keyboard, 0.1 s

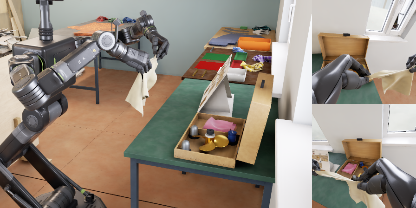R -42 366 1353, 19 71 68, 96 0 -27, 0, tips 17 37 126, 25 51 126, 7 52 126, -10 41 62, -21 40 56. L 11 367 1548, -20 68 -70, -96 0 27, 0, tips 15 -43 125, 27 -52 126, 8 -51 126, -10 -43 56, -22 -42 51. Base. Camera 1556, 1 36 93, 100 -2 0

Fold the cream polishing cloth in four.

R> s3
